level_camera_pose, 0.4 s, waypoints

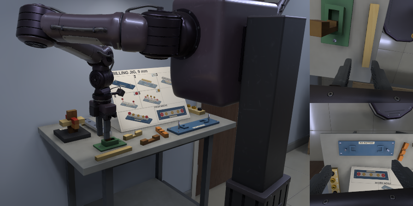R 254 157 1299, 0 100 0, -73 0 -69, 110. L -182 383 975, 0 100 0, 67 0 -74, 36. Base. Camera 1322, 1 26 97, 100 -2 0
R564539575500600500427500431110 L454596494500600500567500426036 B500500500

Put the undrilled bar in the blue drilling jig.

L459608492500600499565500424036
